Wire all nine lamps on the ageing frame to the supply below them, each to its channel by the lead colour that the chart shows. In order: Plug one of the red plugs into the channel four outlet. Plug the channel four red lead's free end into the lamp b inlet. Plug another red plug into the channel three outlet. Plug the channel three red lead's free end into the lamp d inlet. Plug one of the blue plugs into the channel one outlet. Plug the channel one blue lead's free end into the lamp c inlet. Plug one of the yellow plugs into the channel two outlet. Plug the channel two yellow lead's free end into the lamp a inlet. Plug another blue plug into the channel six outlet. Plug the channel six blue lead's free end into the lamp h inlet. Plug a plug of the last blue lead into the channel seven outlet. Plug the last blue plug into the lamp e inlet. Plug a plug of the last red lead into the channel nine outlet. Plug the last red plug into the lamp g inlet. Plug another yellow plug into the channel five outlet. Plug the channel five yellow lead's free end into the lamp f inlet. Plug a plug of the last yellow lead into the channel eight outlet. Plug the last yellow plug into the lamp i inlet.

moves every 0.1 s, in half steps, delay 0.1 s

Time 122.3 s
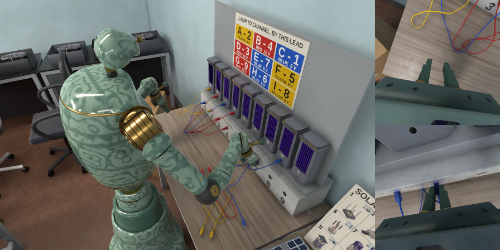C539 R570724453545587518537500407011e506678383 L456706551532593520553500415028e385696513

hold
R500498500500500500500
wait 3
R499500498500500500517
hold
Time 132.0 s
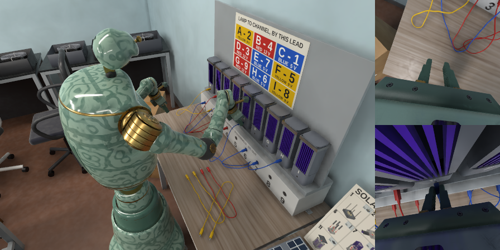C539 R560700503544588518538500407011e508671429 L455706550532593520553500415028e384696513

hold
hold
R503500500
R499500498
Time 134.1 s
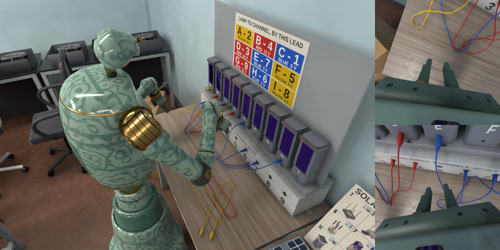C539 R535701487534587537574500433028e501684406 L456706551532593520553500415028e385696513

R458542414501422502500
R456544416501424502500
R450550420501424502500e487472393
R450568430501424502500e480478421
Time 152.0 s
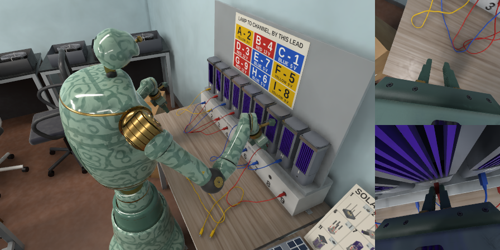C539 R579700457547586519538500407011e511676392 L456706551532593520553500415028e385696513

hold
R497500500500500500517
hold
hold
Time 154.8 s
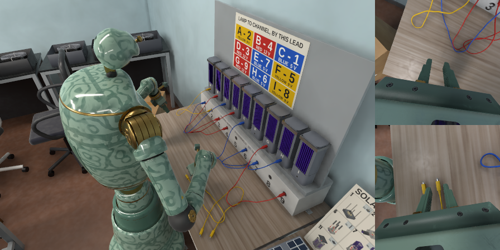C539 R496735453477587544589500546028e484682361 L456706551532593520553500415028e384696513

hold
R499500498
R500502500500500500496
R501512502500504500500
R500522507500506500500
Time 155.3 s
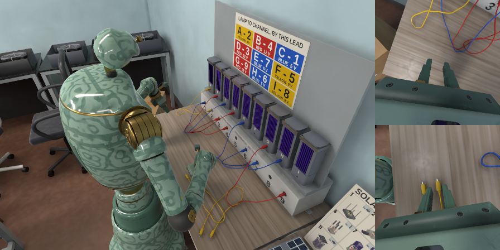C539 R496735453477587544589500546024e484682361 L456706551532593520553500415028e384696513

R497526507500506500500
R498526504
R498520504
R500512503
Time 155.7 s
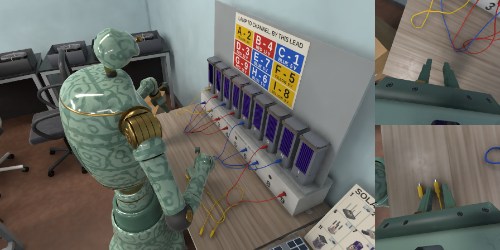C539 R496741454478587545590500543023e481684363 L456706551532593520553500415028e384696513

hold
R500506500500500500486
hold
hold
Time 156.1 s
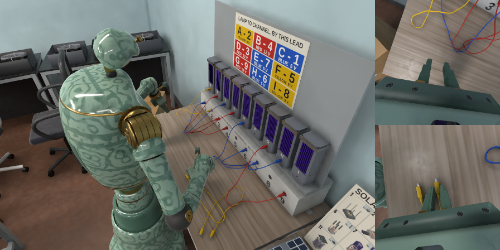C539 R496741454479586546590500543011e481684363 L456706551532593520553500415028e384696513

hold
R497506500500498500494
R497506500500498500494
R497506500498500501495
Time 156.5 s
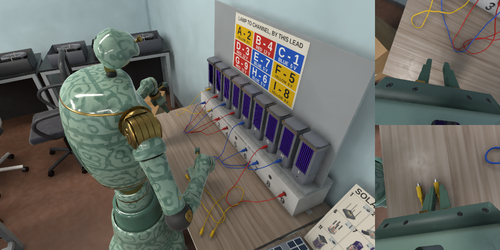C539 R496741454479586546590499543011e481684362 L456706551532593520553500415028e384696513

hold
hold
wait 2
R497490500
R498472501500502500500
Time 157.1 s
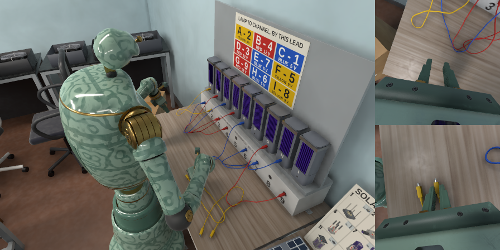C539 R495741454478587545590500543011e482684362 L456707551532593520553500415028e384696513

R507442510500512500500e509494496
R516418518500524500500e510496500
R524404530500542500500e511504512
R534402540500558500500e511514532
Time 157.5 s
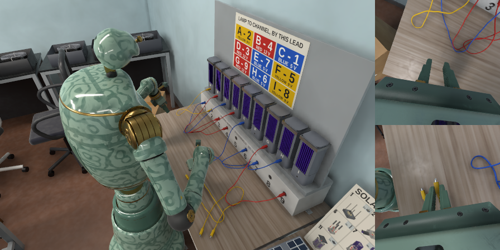C539 R499725458487587548597500526011e484683363 L456706551532593520553500415028e385696513

R542410551500568500500e509526557
R549422561500570500500e509532585
R557448572500572500500e505536610
R566472581500572500500e497532626
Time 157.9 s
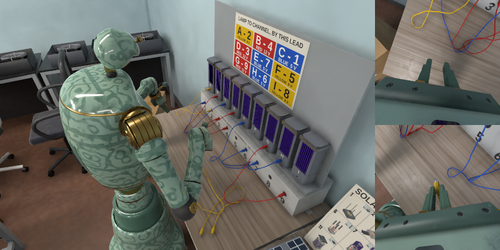C539 R507709469509587549598500481011e485688373 L456706551532593520553500415028e385696513

R572492586500572500500
R572502589499572498500
R569520586499572498500
R567536582500570497500
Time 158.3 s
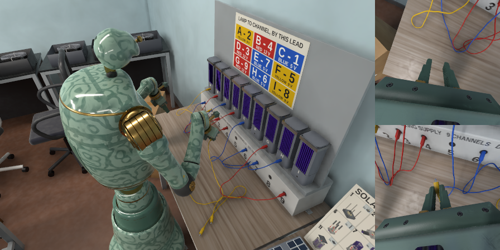C539 R524710489535587534570500429011e483692409 L456706551532593520553500415028e385696513

R564548572500562497500
R565552559500550497500
R563546539502530499500e533472545
R556538516502514499500e539478516
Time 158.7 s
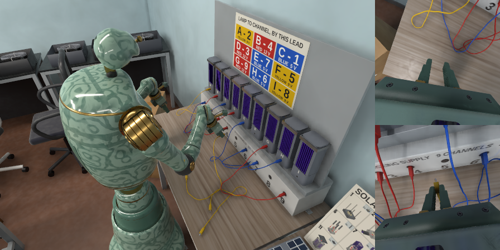C539 R537719502545587520541499409011e484688424 L456706551532593520553500415028e384696513

R545528487
R531520471
R518514470
R509510479
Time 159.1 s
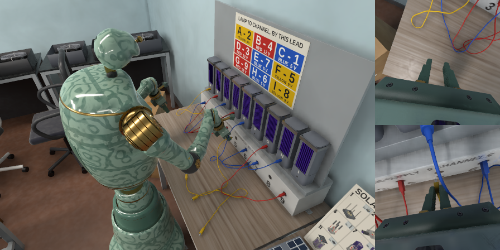C539 R545724499546587519537500407011e490686424 L456706551532593520553500415028e385696513

hold
hold
hold
R506498501500500503500
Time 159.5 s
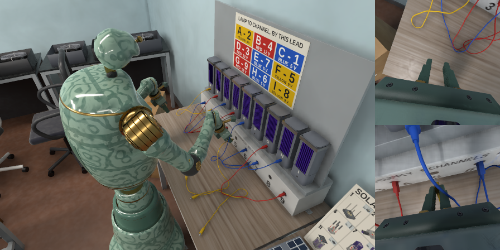C539 R546725497546587519538500407011e491686422 L456706551532593520553500415028e385696513

R510498503
R514498505500500503500
R514498505
R514498505
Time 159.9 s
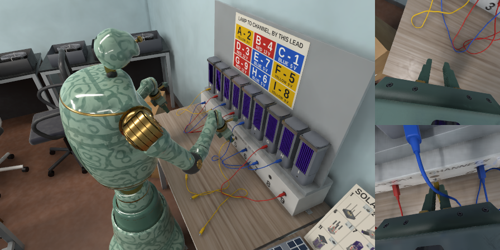C539 R549725498545588518537500407011e493685424 L456706551532593520553500415028e385696513

R511498505
R514500505
R516500505
R519500506
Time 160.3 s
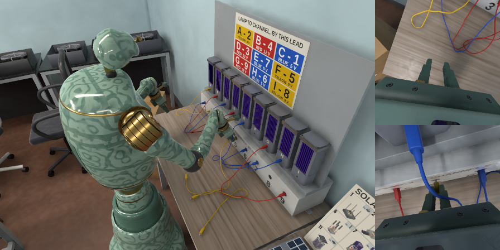C539 R550724499544588518538500407011e494684425 L455706551532593520553500415028e385696513

R522500506
R519500506
hold
hold
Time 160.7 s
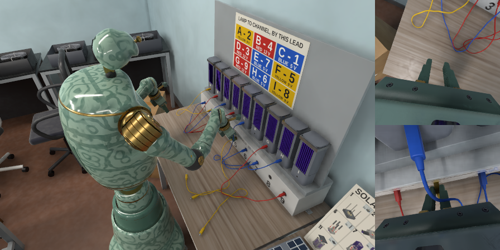C539 R551724499543589518538500407011e495683426 L455706550532593520553500415028e385696513

R506500501
R499500498
R498500497
hold
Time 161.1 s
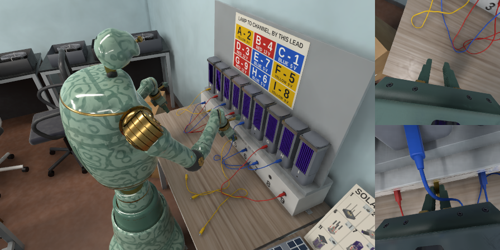C539 R551724499544588518538500407011e494684425 L456707551532593520553500415028e385696513

hold
hold
R499500498500500500517
hold
hold
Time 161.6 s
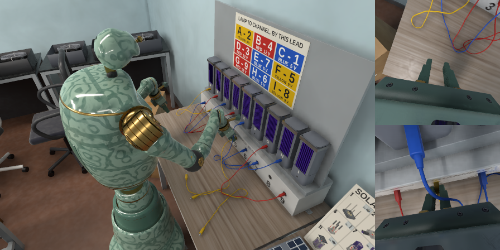C539 R551725499545588519538500407028e494684424 L456706551532593520553500415028e385696513

hold
R497498500
R488492497
R475482489
R452466475500496500500
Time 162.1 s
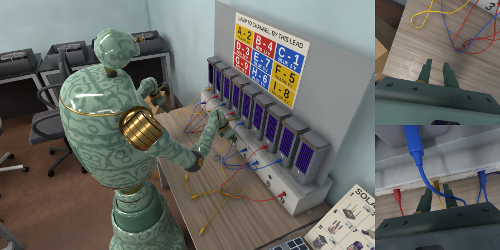C539 R550724499545588519538500407028e493684424 L456706551532593520553500415028e385696513

R430454462500488500500e461530459
R415446443499472498500e457534437
R406444428499458498500e456534418
R402454415500450500500e458528402
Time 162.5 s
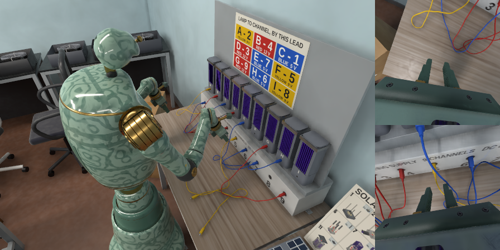C539 R534713489542587525551500414028e483692410 L456706551532593520553500415028e384696513

R398470411498448501500e464518388
R396486407498446501500
R395500406500444500500
R396518407500444500500
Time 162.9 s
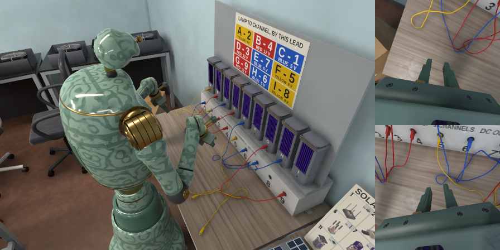C539 R512707469530587540580500440028e476693382 L456706551532593520553500415028e385696513

R401536414498444501500
R410562424500444503500
R423584435501446502500
R440592452501456502500
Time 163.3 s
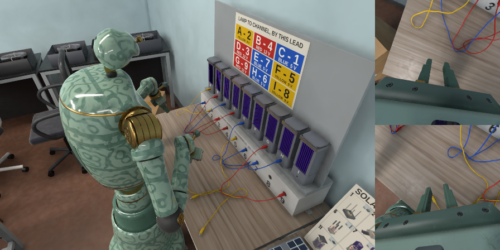C539 R494715454514587547596500472028e474684358 L456706551532593520553500415028e385696513

R458586473500468500500
R478564494500484500500
R492540503500494500500
R498518504
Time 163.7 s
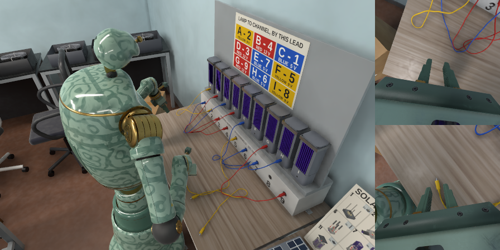C539 R485733448502587550600500496028e472678349 L456706551532593520553500415028e385696513

hold
hold
hold
R501512504500500500496
R504524509
